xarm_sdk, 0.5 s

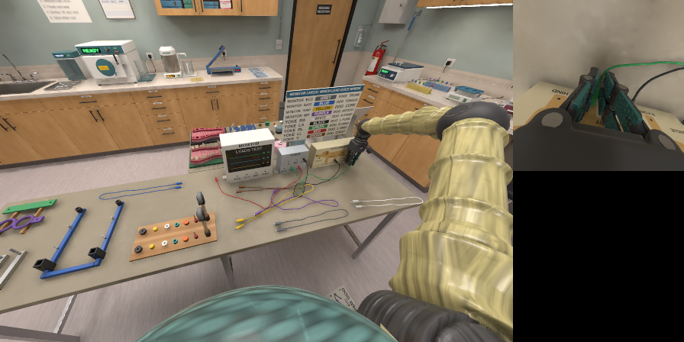R 761 -802 858, 2 0 -100, 3 100 0, 11. Base. Head -16 42. Camera 130 -24 1515, 72 -21 -67, -28 -96 0
arm.set_servo_cartesian([760.7, -801.6, 858.0, -179.9, 1.3, 178.1])
arm.set_gripper_position(87)
base.move(0.0, 0.0, 0.0)
head.move(-16.1, 41.9)

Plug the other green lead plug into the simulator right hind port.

arm.set_servo_cartesian([772.9, -803.5, 856.2, -180.0, 1.9, 178.2])
arm.set_gripper_position(0)
base.move(0.1, 0.0, 0.0)
head.move(-15.9, 41.9)
